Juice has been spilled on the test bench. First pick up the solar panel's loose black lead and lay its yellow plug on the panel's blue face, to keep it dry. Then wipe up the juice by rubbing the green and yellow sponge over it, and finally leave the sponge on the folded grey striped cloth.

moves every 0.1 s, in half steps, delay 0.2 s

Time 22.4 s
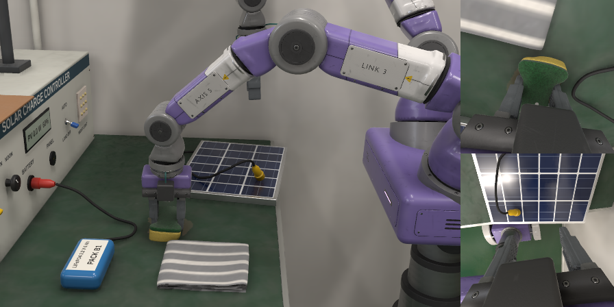C521 R516593595507600500497500600070e576497599 L471643519498599511400499496042e530542496

L503476498
L506448494e509462488
L512424481
L525424460
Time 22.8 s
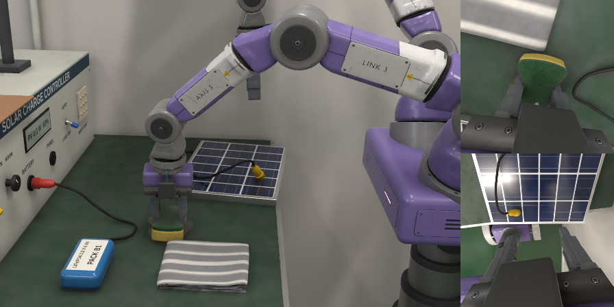C521 R515593595507600500497500600070e576497599 L472640518499599511400500496042e531540496

L539450436
L551482412499500498500
L556500402
L555502408
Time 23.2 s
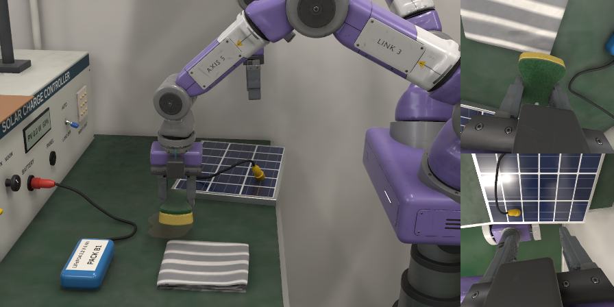C521 R516593595507600500497500600070e576496599 L478628508499599511400499497042e535525489

L547508422
L536516439
L523526461
L513534479
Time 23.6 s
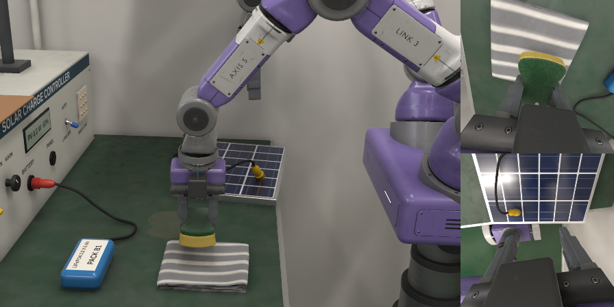C521 R516593595507600500497500600070e576496599 L489629490499599511400500497042e540516477

L506540490
L502538496
L500522500
L498506501
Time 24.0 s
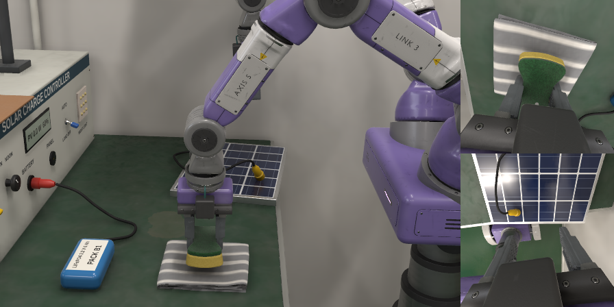C521 R516593595507600500497500600070e576496599 L492636486500599510400500497042e539519474

L500500500
hold
L500500500500500500540
L500500500500500500540
